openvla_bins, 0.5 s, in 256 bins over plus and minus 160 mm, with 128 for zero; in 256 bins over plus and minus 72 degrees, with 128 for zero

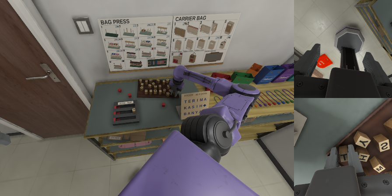R 207 -32 854, 0 63 78, -83 -44 35, 23. L -394 131 254, 0 63 78, 69 -56 45, 94. Head -46 51. Camera 686, 0 -63 -78

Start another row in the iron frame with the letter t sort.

128 123 122 128 128 128 0 128 128 128 128 128 128 255 128 128
